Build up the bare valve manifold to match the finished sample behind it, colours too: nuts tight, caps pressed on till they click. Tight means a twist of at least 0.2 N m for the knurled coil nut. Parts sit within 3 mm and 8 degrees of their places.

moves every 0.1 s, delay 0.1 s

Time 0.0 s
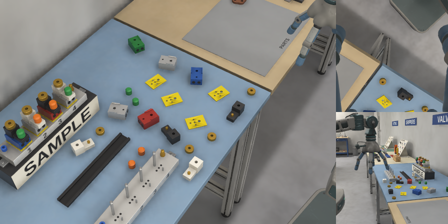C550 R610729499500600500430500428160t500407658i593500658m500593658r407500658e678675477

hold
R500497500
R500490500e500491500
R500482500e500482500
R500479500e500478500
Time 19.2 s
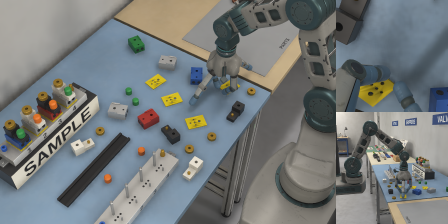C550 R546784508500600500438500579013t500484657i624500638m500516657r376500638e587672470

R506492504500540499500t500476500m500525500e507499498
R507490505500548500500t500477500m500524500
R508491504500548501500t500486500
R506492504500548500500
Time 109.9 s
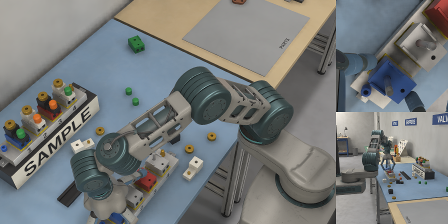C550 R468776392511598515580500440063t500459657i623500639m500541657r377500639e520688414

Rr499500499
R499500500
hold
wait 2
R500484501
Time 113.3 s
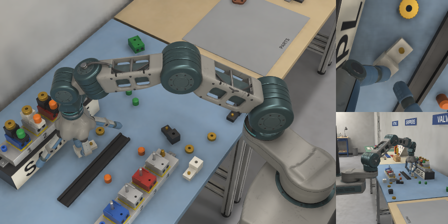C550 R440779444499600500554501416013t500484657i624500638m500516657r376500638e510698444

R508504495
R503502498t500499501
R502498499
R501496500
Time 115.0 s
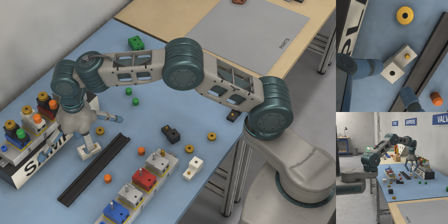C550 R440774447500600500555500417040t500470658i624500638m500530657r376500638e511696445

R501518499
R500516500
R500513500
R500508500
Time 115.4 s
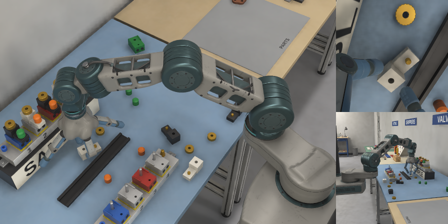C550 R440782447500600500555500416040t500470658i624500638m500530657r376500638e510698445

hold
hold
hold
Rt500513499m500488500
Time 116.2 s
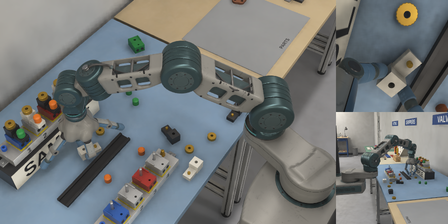C550 R440783447500600500555500416026t500478659i624500638m500523659r376500638e510698445

Rt500513492i493500506m500480488r507500506
Rt500515492m500478488
Ri493500505r507500505
Rt500513494i493500505r507500505
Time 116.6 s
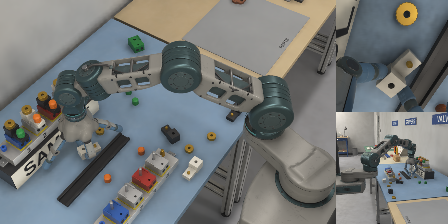C550 R440783447500600500555500416024t500479657i618500643m500522657r382500643e510698445

Ri493500505r507500505
Ri493500505r507500505
R501492500i493500505r507500505
R501480499i493500504r507500504
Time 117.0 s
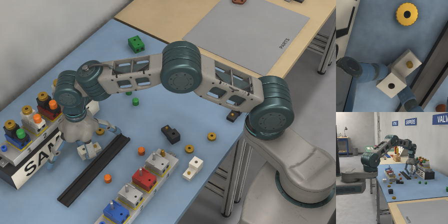C550 R440783447500600500555500416024t500479657i610500649m500522657r390500649e510698445

R507468492500505500500i493500504r507500504
R516461481500514500500i493500504r507500504e520478494
R526463470500525500500i492500504r507500503e527475491
R534472463500534500500
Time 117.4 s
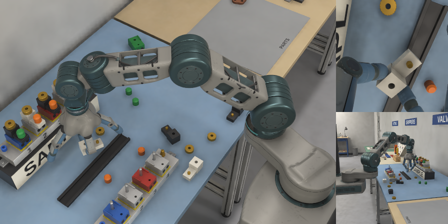C550 R445769441499600500543500410024t500479657i602500654m500522657r398500654e515692444

R537479458500540499500
R538481456500542499500
R538482456499542499500
R538483456499540499500
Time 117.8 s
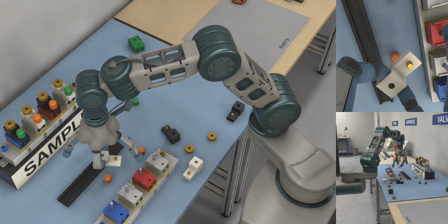C550 R460760423499600501485500401024t500479657i598500656m500522657r402500655e529681438

R535488461499533499500
R528496467500523499500
R519502479500514499500
R508504490
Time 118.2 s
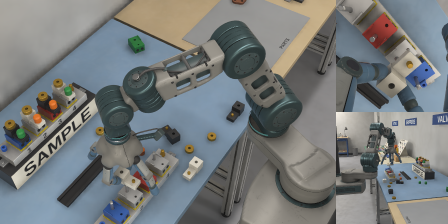C550 R474756408499600501445500416024t500479657i598500656m500522657r402500655e539674434

R502504498499501499500
R500503500
hold
hold
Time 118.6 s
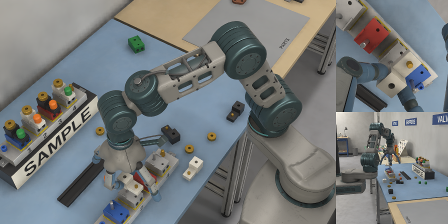C550 R475758406500600500443500418024t500479657i597500656m500522657r402500655e539674433

R500500501
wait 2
R500502500
R501504501
R501504501
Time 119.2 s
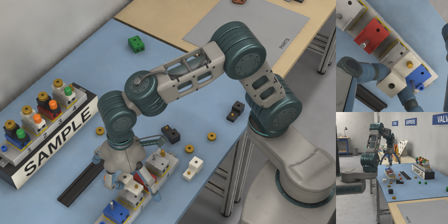C550 R475758407500600500443500418024t500479657i597500656m500522657r402500655e539674433

R500503500
R500504500
R500504500
R500504500
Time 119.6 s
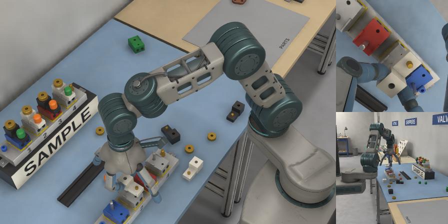C550 R475760407500600500443500418024t500479657i597500656m500522657r402500655e539674433

R500504500
R500504500
R500504500
hold
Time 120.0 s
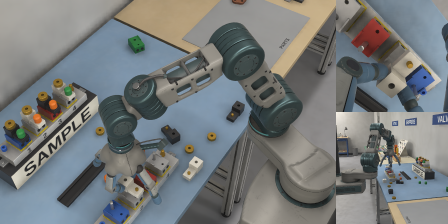C550 R475762407500600500443500418024t500479657i597500656m500522657r402500655e539675433

hold
hold
R500505500
R500510501
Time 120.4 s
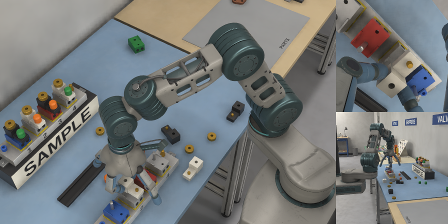C550 R475763407500600500443500418024t500479657i597500656m500522657r402500655e538675433

R500512501m500478488r500500501
R500511500
R500509500
R500507500
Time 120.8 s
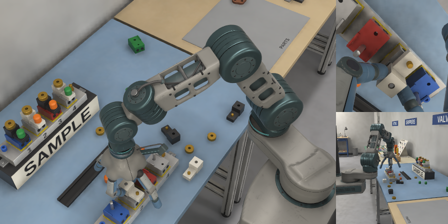C550 R475768407500600500443500418024t500479657i597500656m500522657r402500656e537676432

hold
Rt500510496m500483492
Rt500503499m500494498
Rt500499500m500501500
Rt500497500m500503500
Rt500497500m500504500
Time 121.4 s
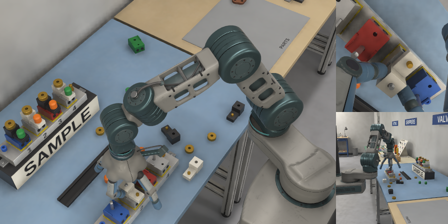C550 R475769407500600500443500418028t500477657i597500656m500524658r402500656e537676432

hold
Rt500498500i503500498r497500498
R500500500i514500492r486500492
Rt500498500i518500489r485500491
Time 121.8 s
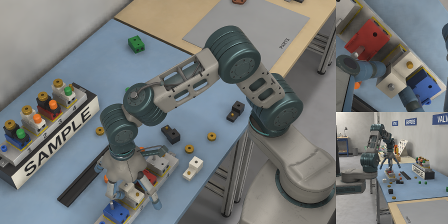C550 R475769407500600500443500418033t500475657i599500655m500527658r401500655e537676432

Ri516500490r485500491
Ri511500492r487500490
Ri508500494r489500491
Ri506500495
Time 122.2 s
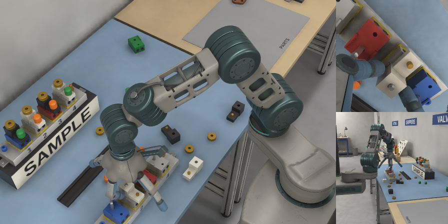C550 R475769407500600500443500418035t500473657i617500644m500527658r383500644e537676432

R500497500t500497500i505500497m500503500r495500496
R501483500i504500497
R503470503500501500500t500498500r498500498
R515469515500506500500
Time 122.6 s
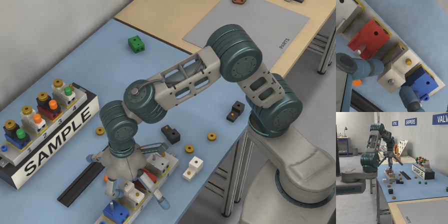C550 R475764407500600500443500418040t500471657i623500639m500529658r377500639e538675433

R528477528500512500500i501500499
R537490536500517499500
R540502539500519499500
R540508540500521499500
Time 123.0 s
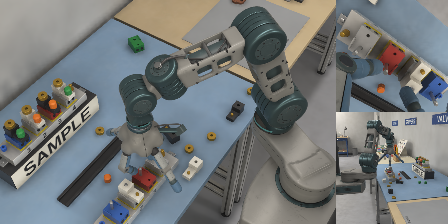C550 R487757419499600500428500430041t500470657i624500638m500530658r376500638e550670440

R540509541500523499500
R540509540500525499500
R540509540500525499500
R541508540500525500500
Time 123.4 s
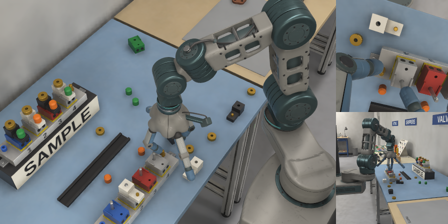C550 R505761436500600500409500460041t500470657i624500638m500530658r376500638e567667448

R541508540500526500500
R540509540500526499500
R540509540500526499500
R540509540501525499500
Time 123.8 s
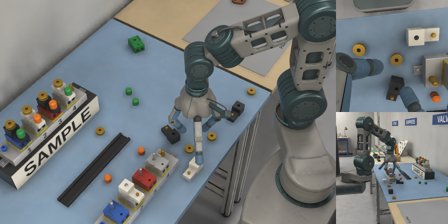C550 R522765453500600500400500497041t500470657i624500638m500530658r376500638e584665453

R541508539501524499500
R540508539500524500500
R540509540500523500500
R540509540500521500500
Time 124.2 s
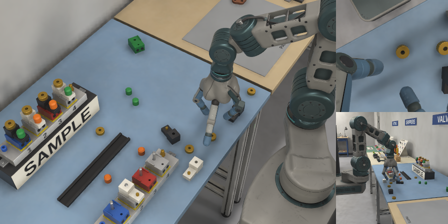C550 R540769470499600500406500533041t500470657i624500638m500530658r376500638e597665453

R538510538500519499500e515501502
R532511532501515499500e509501505
R525511523501510500500
R512507513501505500500
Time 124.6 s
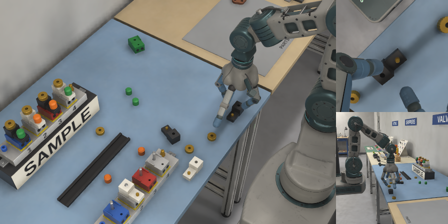C550 R555773485500600500417500556041t500470657i624500638m500530658r376500638e603665453

R504503504
hold
hold
hold
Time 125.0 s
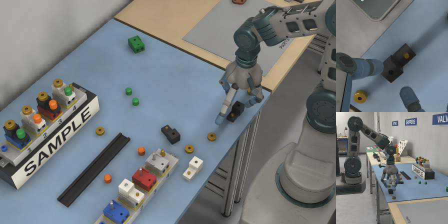C550 R557774487500600500419500558041t500470657i624500638m500530658r376500638e604665454

hold
R500507500500501500500
R500514500
R500518500
R500517500
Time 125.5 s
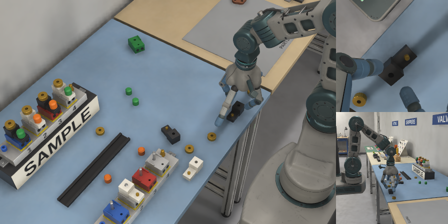C550 R557777487500600500419500559041t500470657i624500638m500530658r376500638e602666455

R500512499
R500507500
R500503500
hold
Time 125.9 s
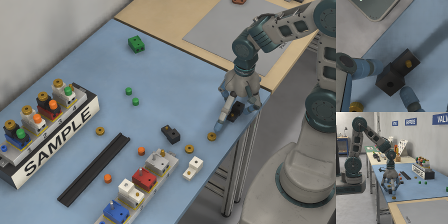C550 R557783487500600500419500559041t500470657i624500638m500530658r376500638e598666458

hold
Rt500506500m500494500
Rt500512500m500487500
Rt500512500
Rt500503499m500495498
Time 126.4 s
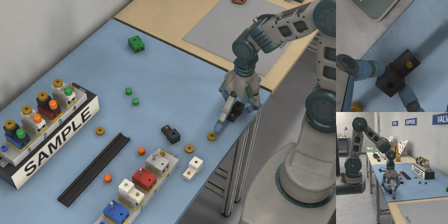C550 R557783487500600500419500559031t500476658i624500638m500525658r376500638e598666458

Rt500505496i497500502m500489494r503500502
Rt500511493i494500505m500481489r506500505
Rt500513493i493500506m500479489r507500506
Rt500514493i493500505r507500505
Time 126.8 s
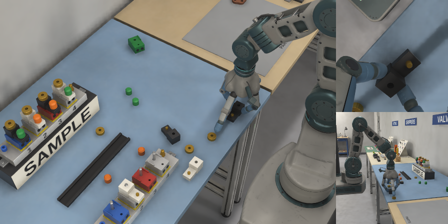C550 R557783487500600500419500559025t500478657i621500640m500522657r379500640e598666458

Rt500513494i493500505r507500505
Ri493500505m500479489r507500505
Ri493500505r507500505
R499498499i493500505r507500505
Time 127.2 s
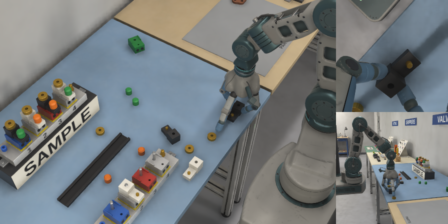C550 R557783487500600500419500559024t500479656i613500646m500522657r387500647e598666458

R495488495500499500500i493500504r507500504
R487478488500496500500i493500504r507500504
R474475477500488500500i492500504r508500504
R463479466500480500500i493500504r508500504
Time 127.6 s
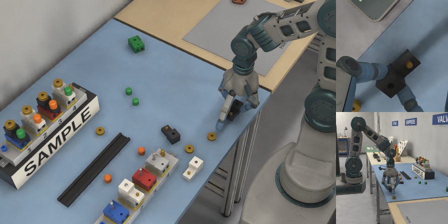C550 R555778485500600500418500557024t500479656i605500652m500522657r395500652e600666455

R458483461500475500500
R457485460499472500500
R457486460499471499500
R456487460500470500500
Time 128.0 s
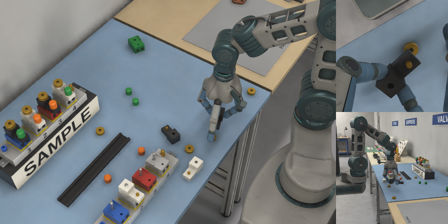C550 R538770469500600500403500525024t500479656i599500655m500522657r402500655e596665453

R456487459500469500500
R457486459499468500500
R457486460499468500500
R457486460500469500500
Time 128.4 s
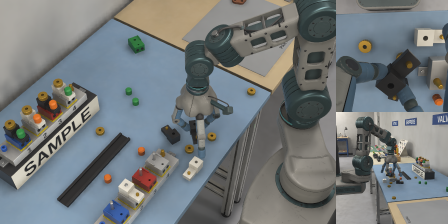C550 R519764452500600500402501479024t500479656i598500656m500522657r403500656e582665453

R457487460500470501500e463507490
R457487460499471501500e463508488
R458487460499473500500e460509486
R458488461500476500500
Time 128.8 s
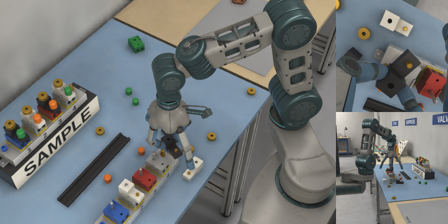C550 R500759435500600500421500438024t500479656i598500656m500522657r403500656e566668448

R464495466500482501500
R473501475500488501500
R486505487500494501500
R495505496
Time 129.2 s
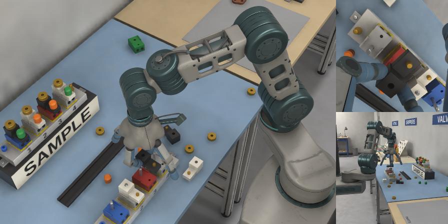C550 R485756420501600500442501419024t500479656i598500656m500522657r403500656e551671441

R500503500
R501502501
hold
R500500500
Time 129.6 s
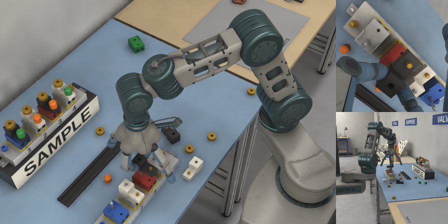C550 R484758419500600500443500418024t500479656i598500656m500522657r403500656e549672441

hold
hold
R501502500500501500500
R501504500500502500500
R501504500
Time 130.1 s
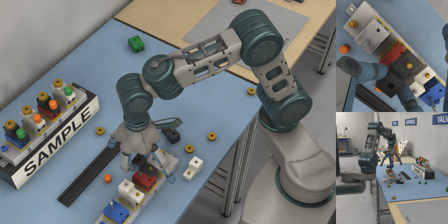C550 R484758419500600500443500418024t500479656i598500656m500522657r403500656e549672441

R500504500
R500503500
R500503500
R500504500
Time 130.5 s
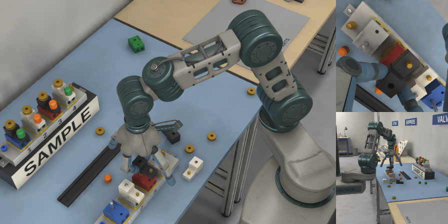C550 R484760419500600500442500419024t500479656i598500656m500522657r403500656e549672440

R500505500
R500504500
R500504500
hold
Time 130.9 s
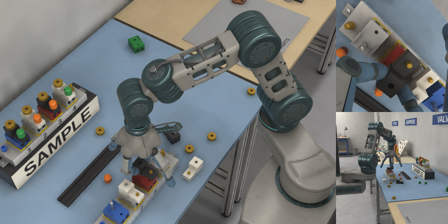C550 R484762419500600500442500419024t500479656i598500656m500522657r403500656e548673440

hold
R500501501
R499500501
R499500500
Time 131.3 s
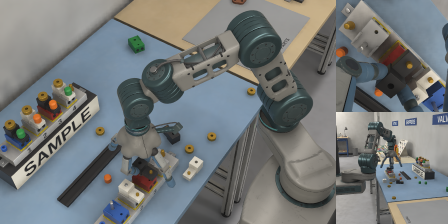C550 R484762419500600500442500419024t500479656i598500656m500522657r403500656e548673440

hold
R500500499
hold
R501500499
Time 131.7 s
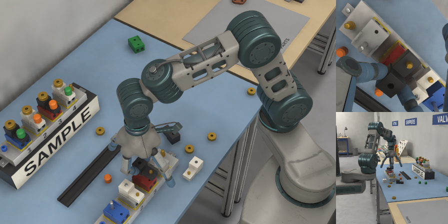C550 R484762419500600500442500419024t500479656i598500656m500522657r403500656e548673440

R501500500
R501500501
hold
R500500501
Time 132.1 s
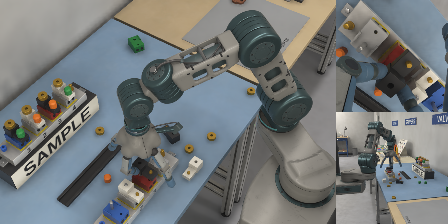C550 R484762419500600500442500419024t500479656i598500656m500522657r403500656e549672440

hold
R499500501
hold
R500501500
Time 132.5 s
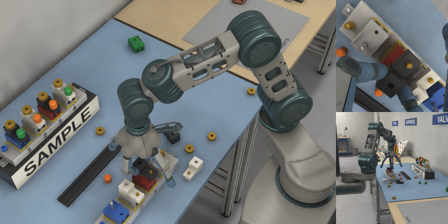C550 R484762419500600500442500419024t500479656i598500656m500522657r403500656e548673440

hold
R500501500
hold
hold
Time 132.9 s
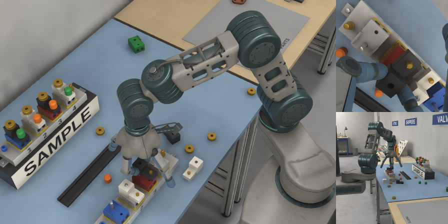C550 R484762419500600500442500419024t500479656i598500656m500522657r403500656e548673440

hold
R501505500
R501510500
R500512500
R500512500
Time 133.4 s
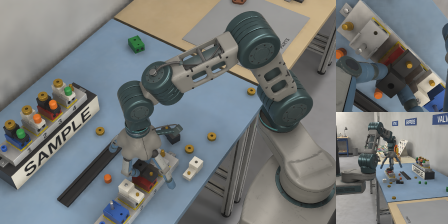C550 R484765419500600500442500419024t500479656i598500656m500522657r403500656e548673440

R500509500
R500506500
R500503500
Rt500509497i499500500m500483492
